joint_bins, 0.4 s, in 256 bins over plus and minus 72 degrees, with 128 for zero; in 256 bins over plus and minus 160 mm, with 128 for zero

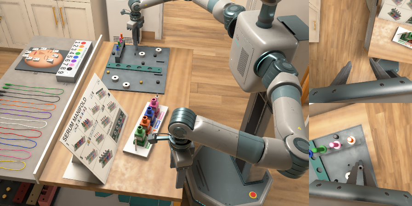R joints 75 78 -85 86 -92 81 -130, 524 -638 67, -1 0 -100, -67 -74 0, 18. L joints 104 70 -89 95 -84 103 -154, 554 518 278, 0 0 -100, 0 -100 0, 71. Torso joints 759. Base. Camera 754 1086 1181, -15 -71 -69, -98 19 2

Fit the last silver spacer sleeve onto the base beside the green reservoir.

135 127 133 139 128 140 140 28 128 128 128 128 128 128 128 141 128 128 128 128
